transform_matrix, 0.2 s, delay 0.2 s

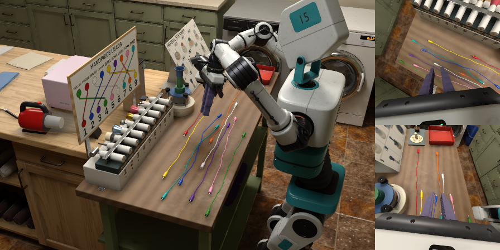R 483 -183 137, -7 -58 -82, -99 12 0, 21. L 415 144 243, 11 25 -96, 62 -77 -13, 21. Base. Camera -130 1475 1119, 35 -76 -55, -91 -42 0
right matrix: -0.094 -0.993 -0.068 0.483 -0.810 0.116 -0.575 -0.183 0.579 0.001 -0.815 0.137; gripper: 0.021
left matrix: 0.774 0.624 0.109 0.415 0.587 -0.770 0.249 0.144 0.239 -0.129 -0.962 0.243; gripper: 0.021
base: 0.000 0.000 0.000

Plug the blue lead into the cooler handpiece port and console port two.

right matrix: -0.093 -0.993 -0.066 0.482 -0.813 0.114 -0.572 -0.175 0.575 0.001 -0.818 0.102
left matrix: 0.560 0.823 0.099 0.439 0.749 -0.553 0.364 0.195 0.354 -0.130 -0.926 0.202
